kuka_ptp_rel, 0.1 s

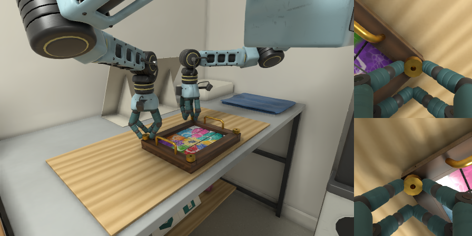R joints 41 30 -65 97 -131 91 88, 427 -104 57, 0 0 -100, -86 51 0, 17, tips 19 -17 130, 19 17 131, -19 5 127, -19 -6 127. L joints 64 33 -93 96 -115 76 109, 430 106 57, 0 0 -100, 74 67 0, 18, tips 19 17 130, 19 -17 131, -19 -6 126, -19 6 126. Torso joints 788. Base. Camera -76 490 332, 65 -68 -34, -72 -69 -1

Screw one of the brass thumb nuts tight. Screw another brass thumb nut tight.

R: PTP_REL {A1 -1.66, A2 -0.59, A3 2.54, A4 -0.30, A5 -1.36, A6 0.93, A7 10.60}
R: GRIP(2.9)
R: SET_index({index_x 0.0, index_y 0.8, index_z 1.1})
R: SET_middle({middle_x 0.0, middle_y 1.3, middle_z 1.1})
L: PTP_REL {A1 0.85, A2 0.20, A3 -1.33, A4 0.94, A5 0.23, A6 -0.66, A7 -11.25}
L: GRIP(3.1)
L: SET_middle({middle_x 0.0, middle_y -0.9, middle_z 1.0})
